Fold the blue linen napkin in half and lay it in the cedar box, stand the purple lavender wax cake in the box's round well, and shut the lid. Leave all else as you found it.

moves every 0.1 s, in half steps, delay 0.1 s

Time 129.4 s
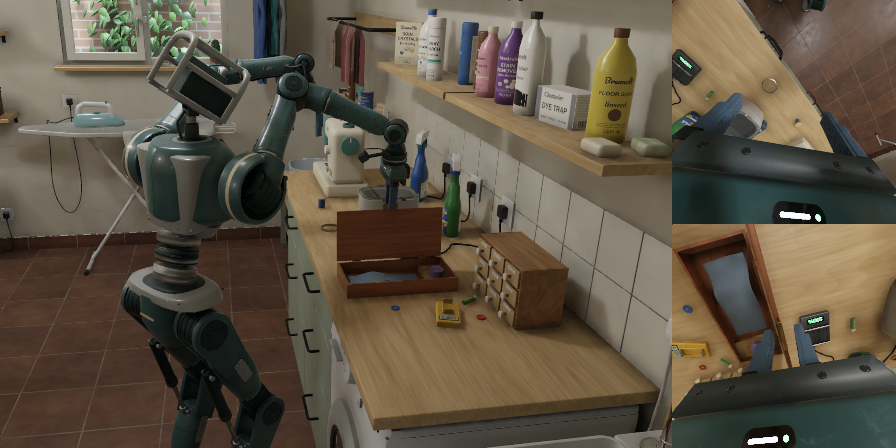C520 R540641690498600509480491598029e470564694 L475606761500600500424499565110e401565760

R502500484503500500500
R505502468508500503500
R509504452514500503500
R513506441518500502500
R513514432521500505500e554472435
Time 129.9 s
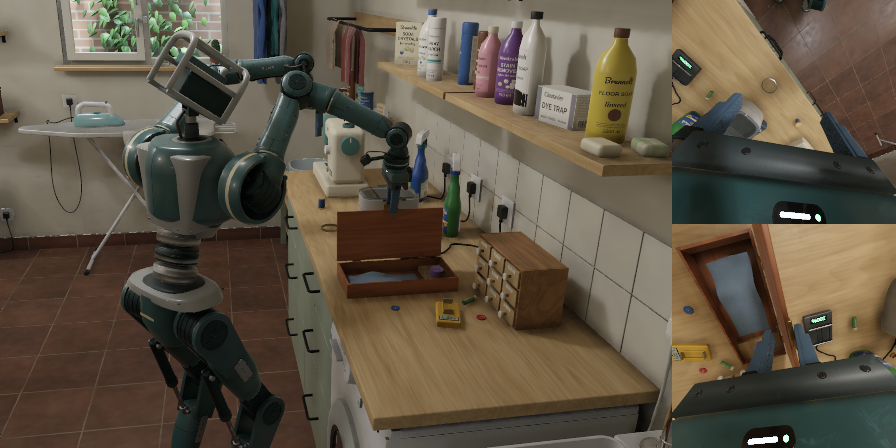C520 R541642682497599516481483597029e476560688 L475606761500600500424500565110e401565760

R513522430524500505500
R513532430524500505500
R513538432524500505500
R513546438525500506500
R513552441525500506500
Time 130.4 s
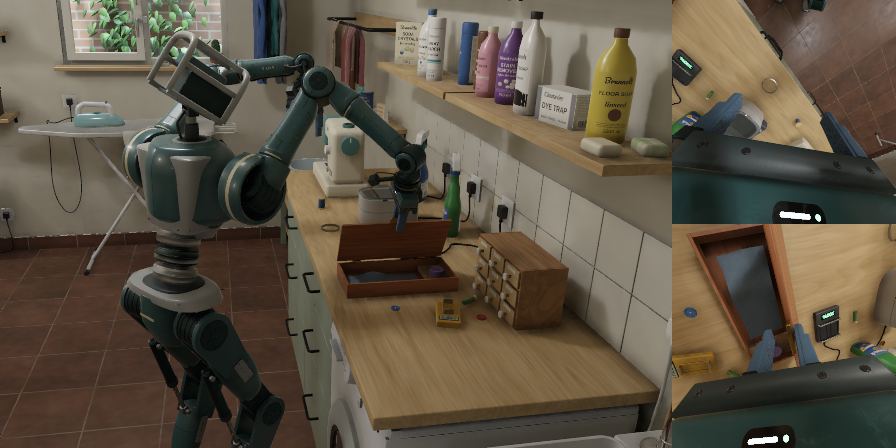C520 R544650663492592538482461590029e495558666 L475606761500600500424500565110e401565760

R511558448524500505500e571524412
R508562456523500503500e565532415
R506560466523500503500e558540425
R505556476520500503500e548544437
R505546485514500503500e536538451
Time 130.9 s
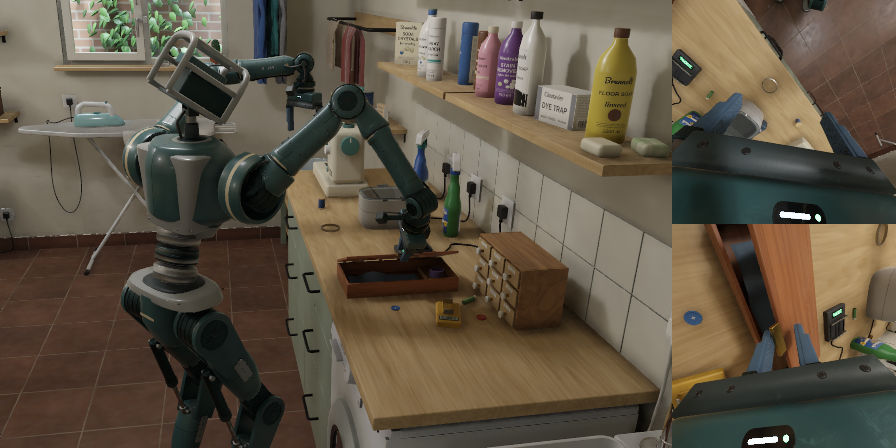C520 R547665651488581558484441579029e512567645 L475606761500600500424500565110e401565760

R503536489510500502500
R502526493507500502500
R500520494507502502500
R500514497
R500512500504500502500
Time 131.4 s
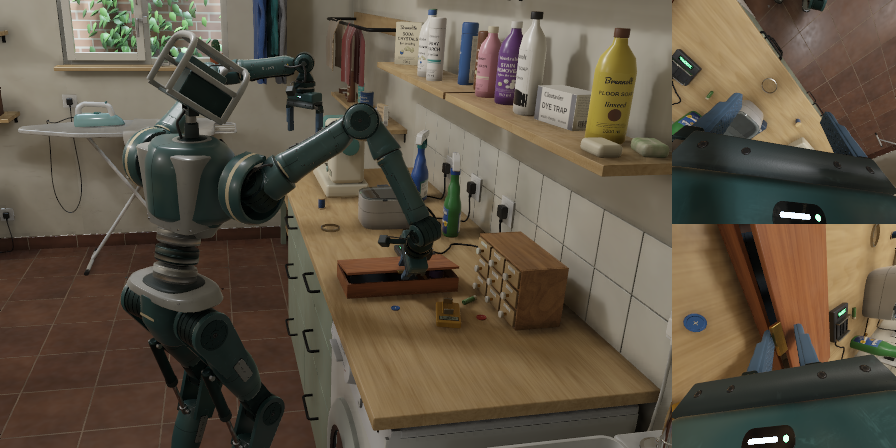C520 R547674649487575565485434574029e517573638 L475606761500600500424499565110e401565760

R500510500
R500510500503500500500
R500508500503500500500
hold
R500504500
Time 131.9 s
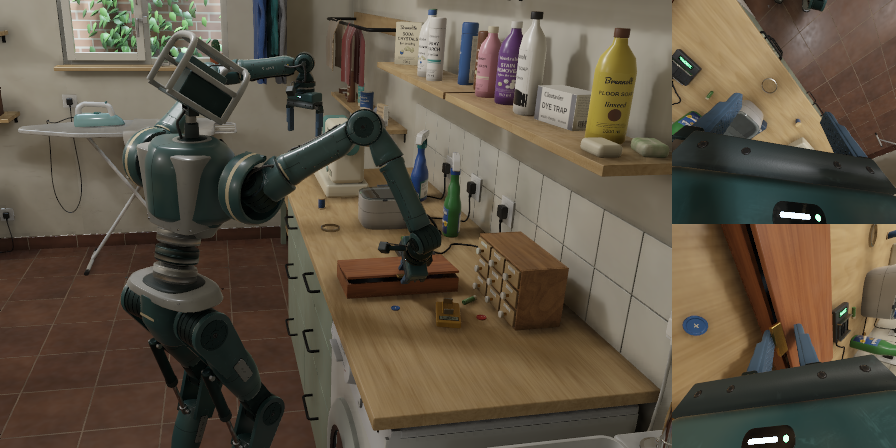C520 R548676648486573567485432572029e518576636 L475606761500600500424499565110e401565760

R500506500501500499500
R500506500503500500500
R500504500
R500504500
R500504500
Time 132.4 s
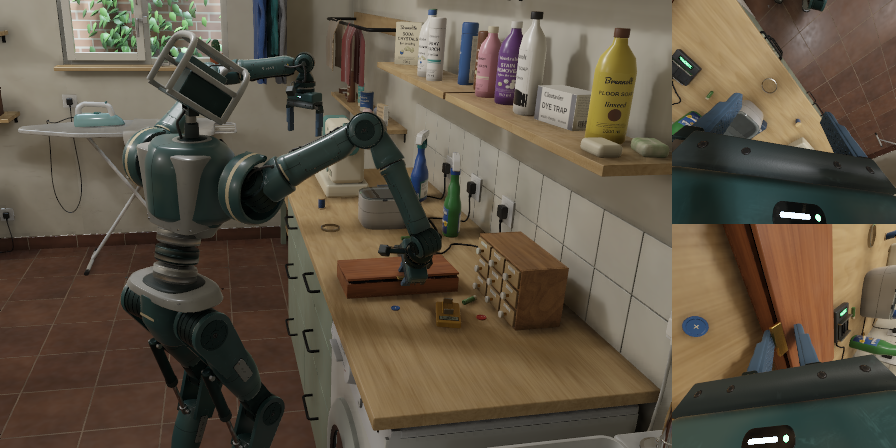C520 R548677648486573567486431571029e519577635 L475606761500600500424499565110e401565760

R500504500503500500500
R500504500
R500506500
hold
R500502500501500501500
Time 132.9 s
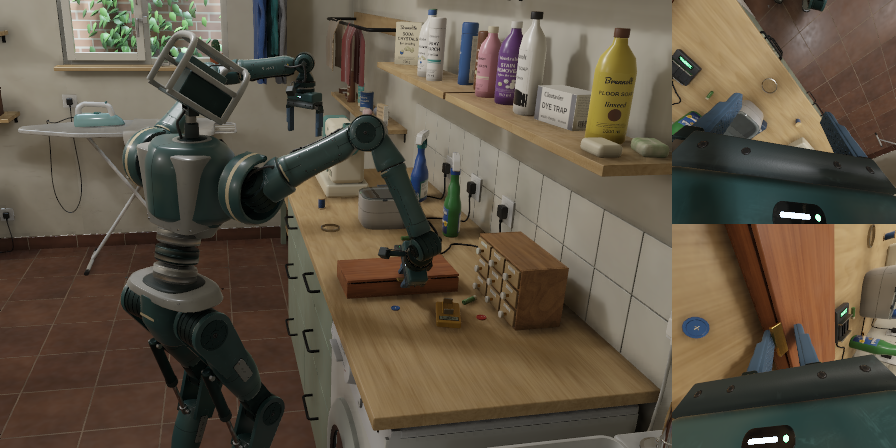C520 R548679648486572568486430570029e519578634 L475606761500600500424499565110e401565760

hold
hold
hold
R502488487500500500522
R505476476499500499540
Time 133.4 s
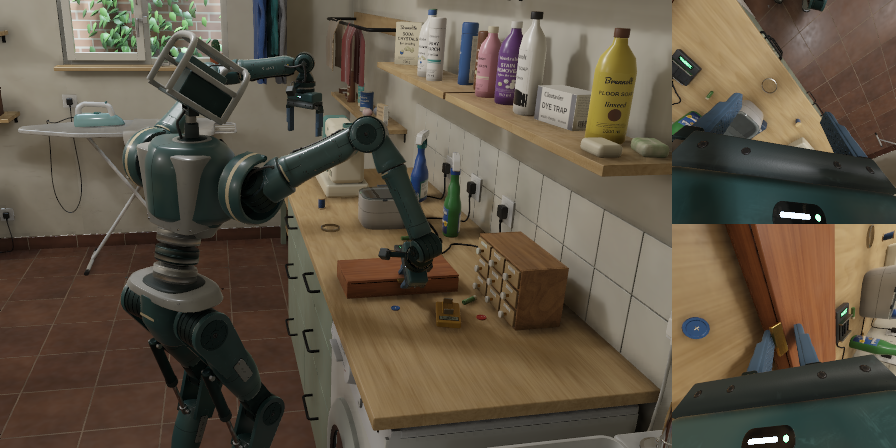C520 R548679648486571569486430570029e519578634 L475606761500600500424499565110e401565760

R503464469497500497540
R499456465493500498539
R488446464483500497500
R477436467472500494500e452436551
R471432470466500494500e443434565
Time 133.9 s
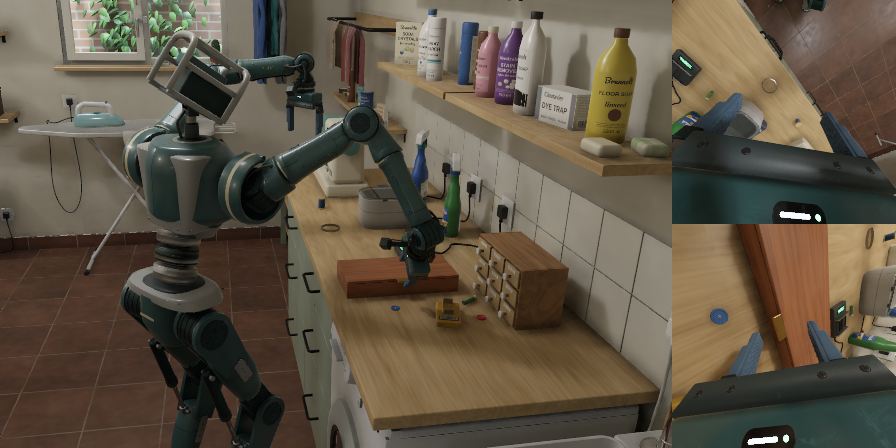C520 R546667639488578562484437576072e512568640 L475606761499600500424499565110e401565760

R471434473466500494500e443444568
R478450477473500495500
R485466484483500497500
R492484491492500500500
hold
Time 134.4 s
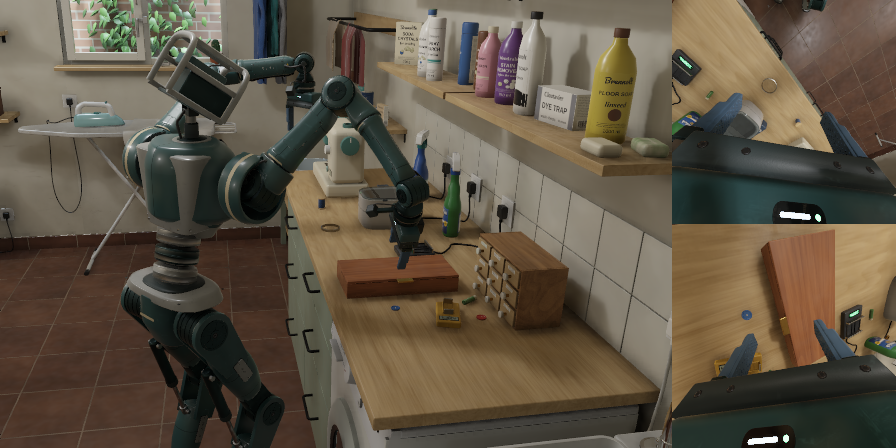C520 R540653633493591542482458589080e502558652 L475606761500600500424499565110e401565760

R500500500
hold
hold
hold
hold
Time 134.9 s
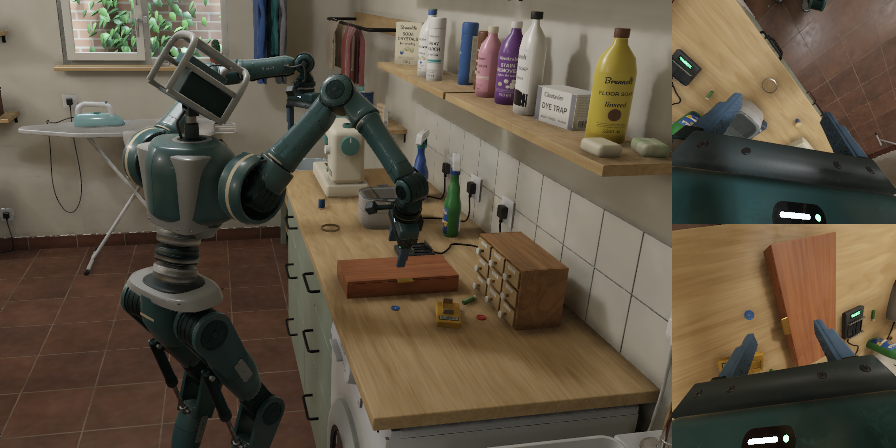C520 R540653633492591541482458589080e502558653 L475606761500600500424499565110e401565760

hold
hold
hold
hold
hold
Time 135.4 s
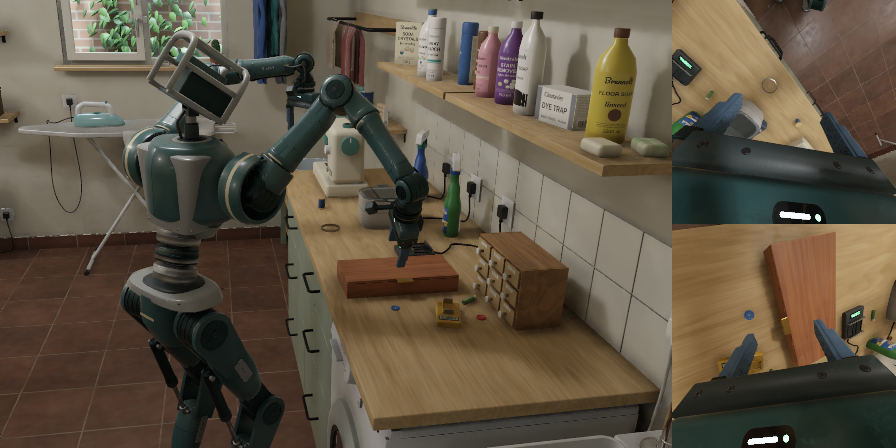C520 R540653633492591541482458589080e502558653 L475606761500600500424499565110e401565760

done
